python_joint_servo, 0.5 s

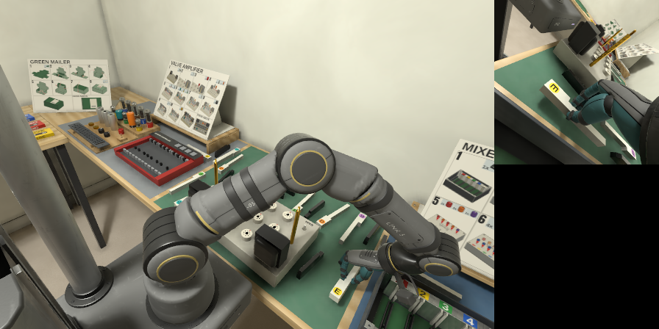R joints 32 50 -27 82 42 88 -157, 359 -261 47, 0 0 -100, 5 100 0, 7, tips 12 32 105, 18 52 107, 3 52 107. Torso joints 542. Base. Camera -90 -268 610, 66 51 -56, 64 -77 5
arm.servo_j([0.551, 0.866, -0.471, 1.424, 0.726, 1.545, -2.744])
arm.gripper.move(0.007)
arm.move_thumb(0.012, 0.032, 0.105)
arm.move_index(0.018, 0.052, 0.107)
arm.move_middle(0.003, 0.052, 0.107)
torso.move(0.542)
base.move(0.000, 0.000, 0.000)

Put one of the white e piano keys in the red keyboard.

arm.servo_j([0.203, 0.212, -0.512, 1.709, 0.594, 1.689, -2.325])
arm.gripper.move(0.000)
arm.move_thumb(0.013, 0.052, 0.097)
arm.move_index(0.017, 0.042, 0.104)
arm.move_middle(0.003, 0.045, 0.104)
